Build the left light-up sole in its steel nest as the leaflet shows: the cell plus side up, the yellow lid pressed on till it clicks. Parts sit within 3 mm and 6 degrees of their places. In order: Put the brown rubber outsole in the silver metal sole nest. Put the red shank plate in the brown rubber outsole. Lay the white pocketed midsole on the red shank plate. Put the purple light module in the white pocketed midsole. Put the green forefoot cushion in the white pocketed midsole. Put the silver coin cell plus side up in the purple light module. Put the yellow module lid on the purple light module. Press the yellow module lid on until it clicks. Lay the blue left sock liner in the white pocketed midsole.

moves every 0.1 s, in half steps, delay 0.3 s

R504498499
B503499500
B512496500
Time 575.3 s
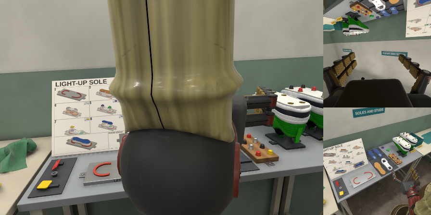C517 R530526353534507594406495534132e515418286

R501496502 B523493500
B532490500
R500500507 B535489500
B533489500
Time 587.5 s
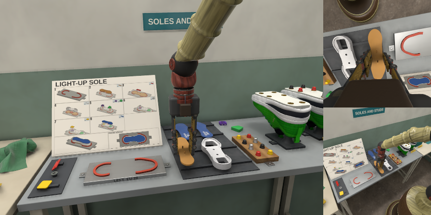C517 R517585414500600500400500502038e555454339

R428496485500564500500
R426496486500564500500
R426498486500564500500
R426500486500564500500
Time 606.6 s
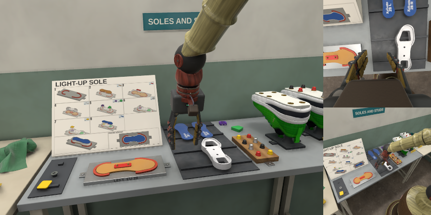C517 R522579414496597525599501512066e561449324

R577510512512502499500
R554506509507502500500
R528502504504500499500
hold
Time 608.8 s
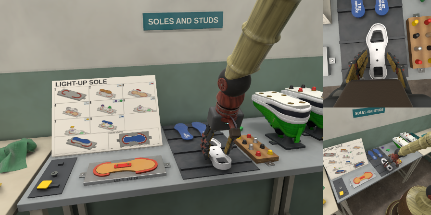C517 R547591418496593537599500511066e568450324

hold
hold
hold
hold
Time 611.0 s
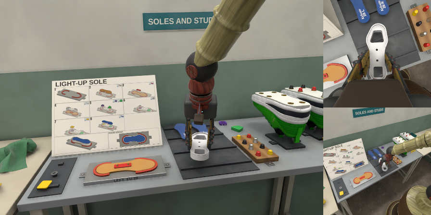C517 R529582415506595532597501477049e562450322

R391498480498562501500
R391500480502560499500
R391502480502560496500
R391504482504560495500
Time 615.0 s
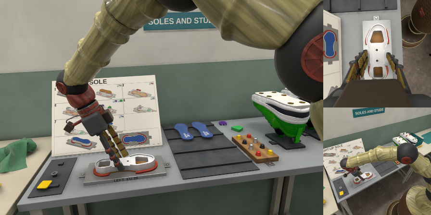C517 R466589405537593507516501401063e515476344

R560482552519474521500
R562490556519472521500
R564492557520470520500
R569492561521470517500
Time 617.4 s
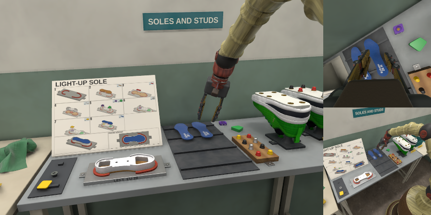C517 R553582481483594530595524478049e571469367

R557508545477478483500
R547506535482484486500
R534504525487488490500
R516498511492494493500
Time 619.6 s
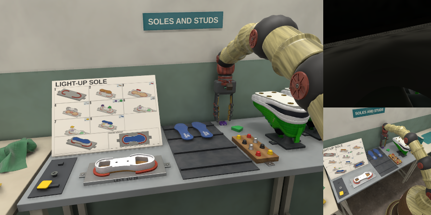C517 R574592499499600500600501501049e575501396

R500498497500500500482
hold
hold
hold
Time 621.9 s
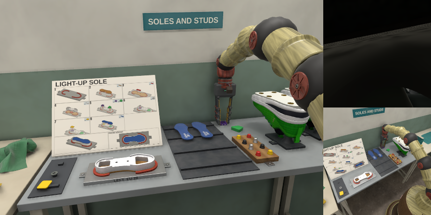C517 R575594499499600500600501501034e575502396

R495446494
R475428477501498502500
R450436455500498500500
R426454439500498500500
R414476430500496500500
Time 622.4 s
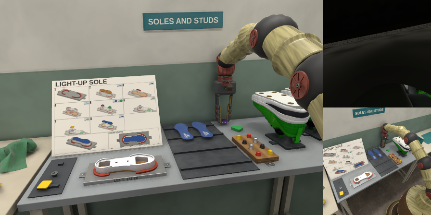C517 R574589499499600500600501501034e575500395

R409494423
R409494423498496501500
R409492423
R410492425498498501500
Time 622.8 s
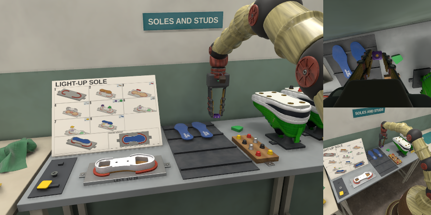C517 R559581486499600501600501503034e567484383

R409492423500496500500
R409492423
R409492423498496501500
R412496424
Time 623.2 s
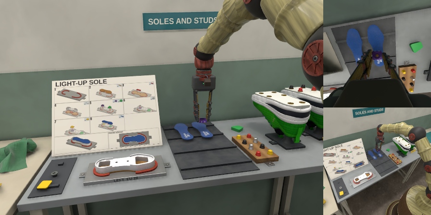C517 R543580473499600501600501505034e561477375

R410496425498498501500
R410496425500498500500
R412496424500496500500
R412496424498496501500
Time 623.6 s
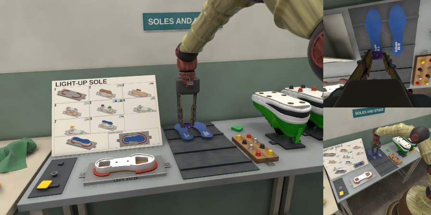C517 R524580458499600501600501507034e554470366

R412496424
R411498427500496503500
R411500427
R413500425498496501500
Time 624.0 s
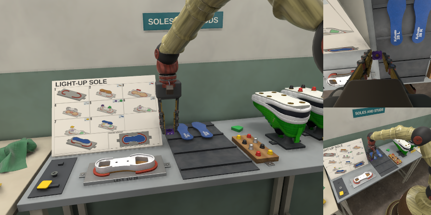C517 R505579443500600501600500509034e547466357

R413500425
R413500425498498501500
R413502425500496503500
R413500425
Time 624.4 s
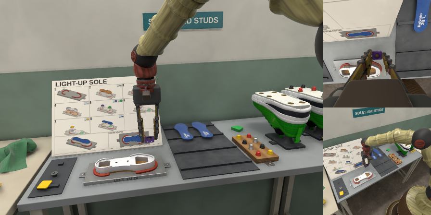C517 R487580429500600501599500511034e540465350

R416500429
R422502434498498501500
R441506449
R463508468
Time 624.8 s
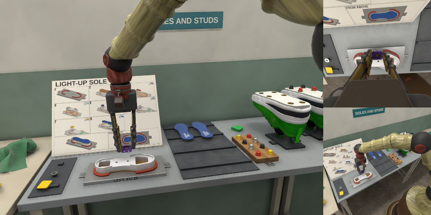C517 R468581414499600501599501514034e532465344

R485506487500498503500
R498502494
hold
hold
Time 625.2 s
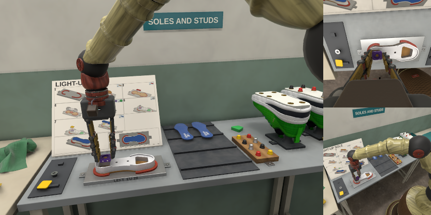C517 R455583403499600500599501514034e526467341

R503496500
hold
hold
R504496502
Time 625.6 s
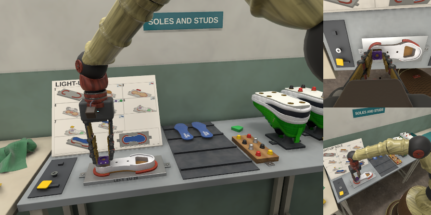C517 R454583403498600500599501515034e526467341

R505496504
hold
hold
hold
R500502497
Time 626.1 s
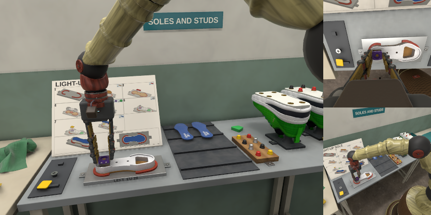C517 R455583403499600500599501515034e526467341

R500510497
R500512497
R502510499
hold
R504500499
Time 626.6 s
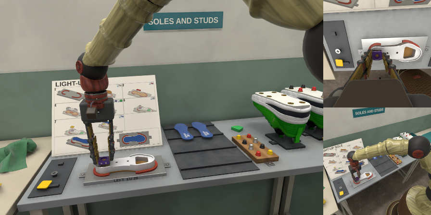C517 R454584403499600500599501515034e526467341

hold
hold
R504496499
R504494499
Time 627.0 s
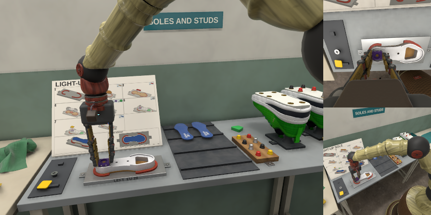C517 R454586403498600500599502515034e525468342

R504496499
R502498499
R502500499
hold
hold
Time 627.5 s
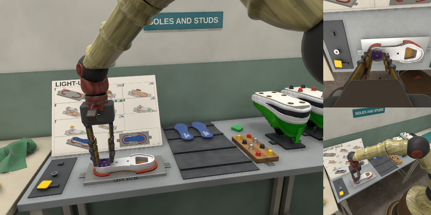C517 R454586403499600500599501515034e525468342

R503498498500500500510
R503498498500500500505
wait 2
R503494500500500500516
R508476504503500500500
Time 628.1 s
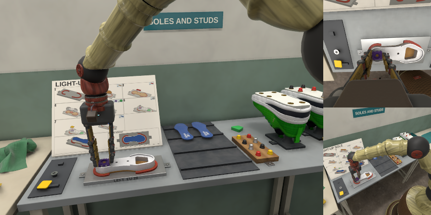C517 R454586403499600500599501515034e525468342

R517456509507500502500
R545454526518496507500
R573472543528492511500
R592486555534490512500
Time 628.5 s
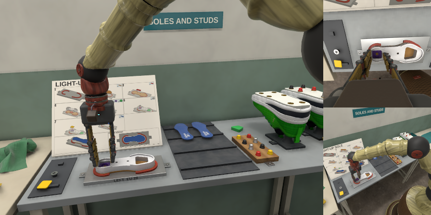C517 R455585403499600501599501515039e526467341

R597488562536490511500
R598488563533490510500
R600490562530490507500
R600490562526492505500
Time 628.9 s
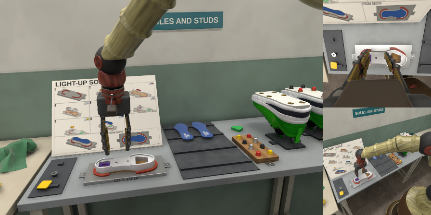C517 R467579411492598517598504520054e538460335

R602494561525492503500
R603494562521492501500
R603496562517492499500
R603496562513492498500
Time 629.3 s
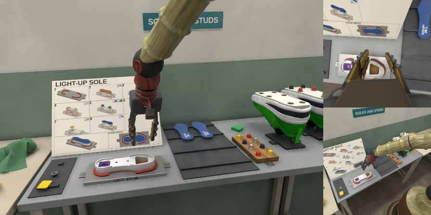C517 R487578423485592536596505527055e550455330

R603498562509492496500
R604498561505492494500
R603498562502492493500
R603500560500492493500
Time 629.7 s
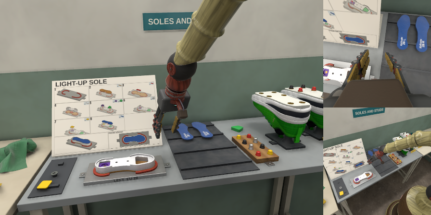C517 R507577436482587546594502534055e558454330

R603504560496492491500
R603504560492492489500
R602506558488492487500
R602506558482492486500
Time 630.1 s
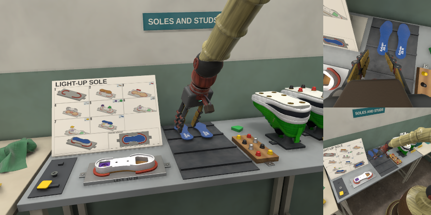C517 R527578448482587546592498540055e564455336

R602506558478492484500
R602508558475492484500
R600508555472492483500
R596510553468492481500
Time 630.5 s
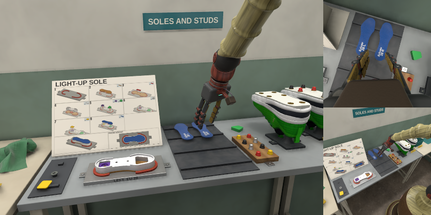C517 R548579460486592537589495546055e569459347

R592510551467492480500
R584510547467492483500
R574508541468494484500
R555504529475496487500
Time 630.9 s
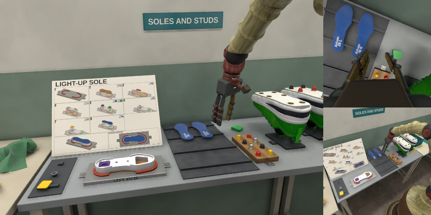C517 R568581471494598517585496553055e574468365

R536502518483496491500
R518498507
R506496501498500497500
hold
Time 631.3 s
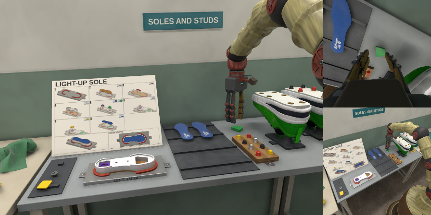C517 R584584480504600494582500557054e578484383

R496496498502500499500
hold
hold
R499518496
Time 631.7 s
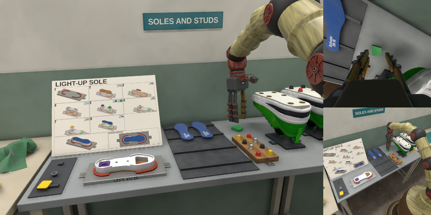C517 R586584481506599490582501558055e579488386

R499538496500500497500
R500548493
R501534494
R502516493
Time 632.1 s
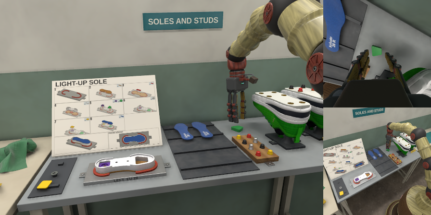C517 R586585481506599491582500558055e579487386

hold
hold
R498496497500500500481
hold
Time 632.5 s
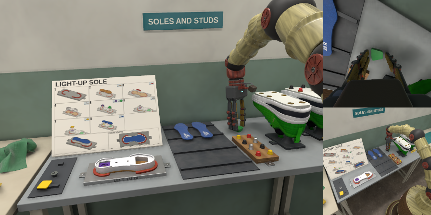C517 R587593480507599491582500558055e578490387

hold
R500496497
hold
hold
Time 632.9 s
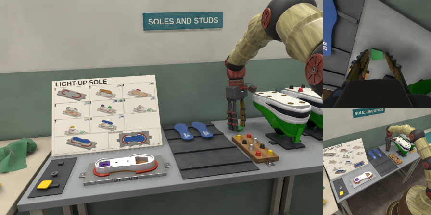C517 R586593480507599491582500558054e578490387

hold
hold
R499498498500500500496
hold
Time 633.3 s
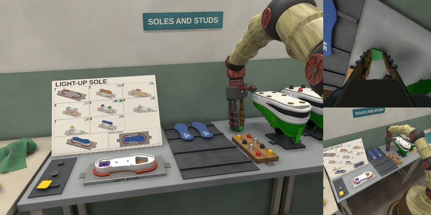C517 R587593480507599491582500558039e578490387

hold
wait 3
R499474498
R493450498
R472430486501502502500
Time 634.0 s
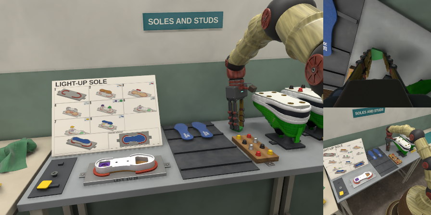C517 R586593480507599491582500558038e578490388

R446432466500506500500
R424452447500510500500
R412476437500512500500
R410492431500512500500
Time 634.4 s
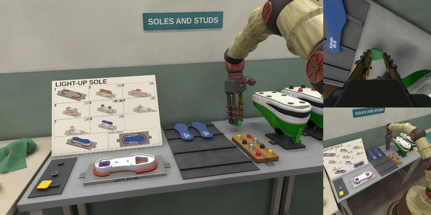C517 R583584479506599491582500557038e578487385

R410492431498512501500
R408490429498512501500
R408492429500512503500
R408492429501512502500
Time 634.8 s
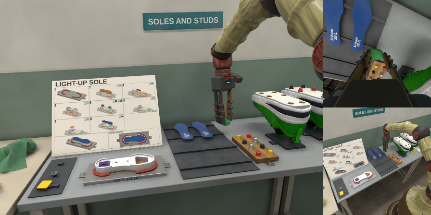C517 R565580467507599491586499550038e570477376

R408494429498512501500
R410494431498512501500
R410496431498512501500
R410496431498512501500
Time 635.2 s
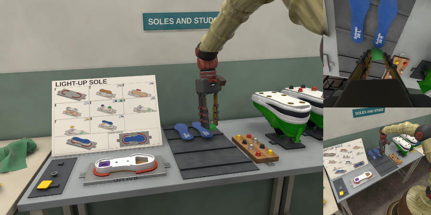C517 R547579453505599491590499543038e563469366

R410496431498512501500
R410498431498512501500
R411500429500512503500
R410500431500512503500
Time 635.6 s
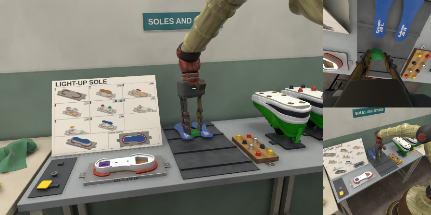C517 R528579439505599490594499535038e556465358

R411502429500512503500
R411502432500512500500
R414502433498512501500
R415502434498512501500
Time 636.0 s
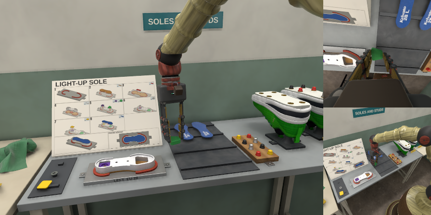C517 R509580426503599490596500527038e550463351

R421502439500510503500
R439506453500508503500
R464508469
R485506487498502501500
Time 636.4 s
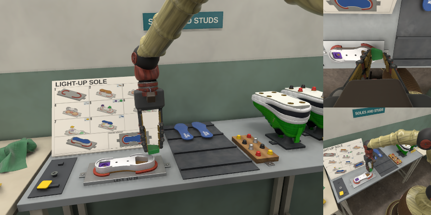C517 R491581412503599489598499519038e543462345

hold
R503498500
hold
hold
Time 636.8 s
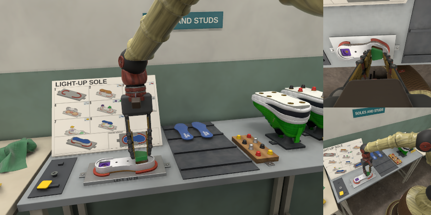C517 R483583407502599489599500516038e539462343

hold
R503504500
R502512503
R504516502
R503514500
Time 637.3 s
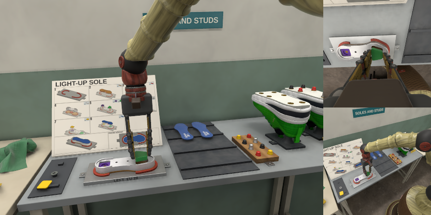C517 R484583407502599489599500516038e539462343

Re489500516
R502500499
hold
hold
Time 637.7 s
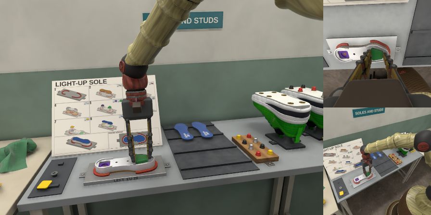C517 R484586407502599489599500516038e538464345

hold
R504496499500500500510
R504496499500500500506
hold
R502498499
hold
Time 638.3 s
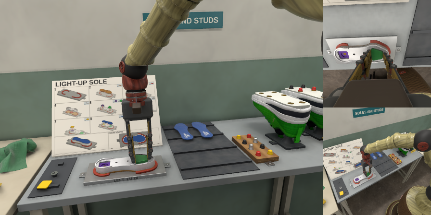C517 R484586407502599489599500516038e538463345

hold
R500486500501500502490
R496466498504500505500
R486456498511500512500
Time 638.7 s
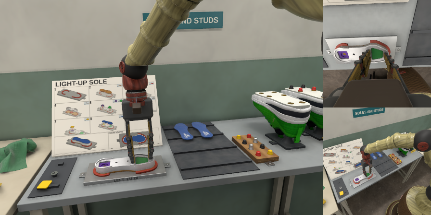C517 R484587407502599489599500516044e538463345

R472464496520502520500
R461478495524502525500
R454484495526502528500
R449488496527500529500
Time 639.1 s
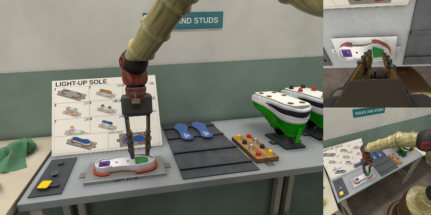C517 R482582408498600492599503516034e540461342

R445488494530502530500
R436490491529502528500e503490470
R422490489529502528500e490496477
R408492487525500526500e474504489
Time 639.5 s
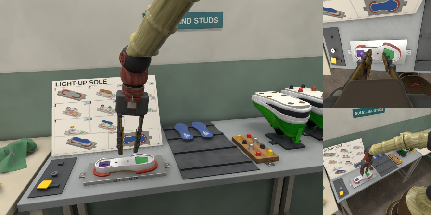C517 R473579407481598510597517516034e545456333

R395496484519500518500
R389502484508500507500
R387508483498500494500
R395510484488502484500
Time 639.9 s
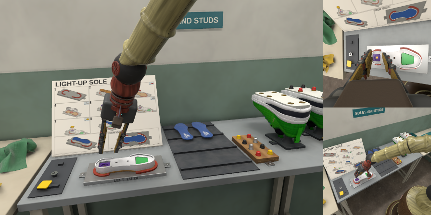C517 R457578405464589529593531520034e544455327

R408510485480502477500
R426512486475500474500
R440512488474500472500
R450510490474500472500
